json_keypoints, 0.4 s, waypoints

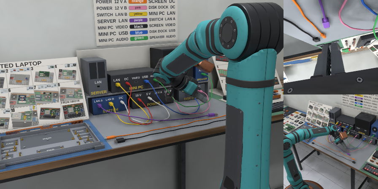R 553 -257 80, -9 -77 -63, 99 -12 0, 4. Camera -426 499 415, 88 -42 -24, -44 -90 -4
{"arm": {"points": [564.3, -164.6, 155.6, 541.7, -255.9, 80.3, 565.0, -258.8, 80.4]}}

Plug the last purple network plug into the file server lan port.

{"arm": {"points": [568.7, -184.1, 122.1, 528.9, -271.0, 46.5, 570.6, -279.7, 46.6]}}
